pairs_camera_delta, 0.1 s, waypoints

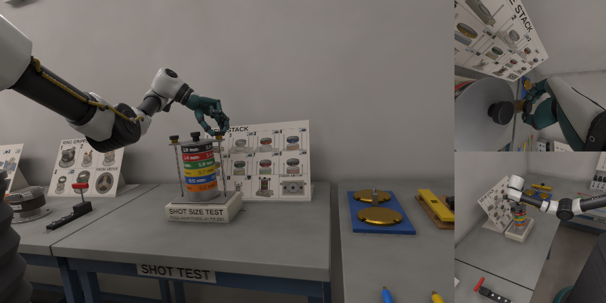R -31 -63 935, 43 85 -31, 80 -19 57, 27, tips 14 25 124, 23 68 126, 5 66 125, -10 43 56, -22 41 51. Base. Camera 367, -11 -98 -17

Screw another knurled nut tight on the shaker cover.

position x=-1 y=+0 z=-1 rotation rx=-1.1 ry=-8.2 rz=-1.4 grip=+4 thumb thumb_x=+0 thumb_y=-3 thumb_z=+0 index index_x=-1 index_y=+3 index_z=+0 middle middle_x=+0 middle_y=+3 middle_z=+0 ring ring_x=+0 ring_y=+0 ring_z=+0 little little_x=+1 little_y=-1 little_z=+1 | base forward=+0 left=+0 turn_left=+0.0
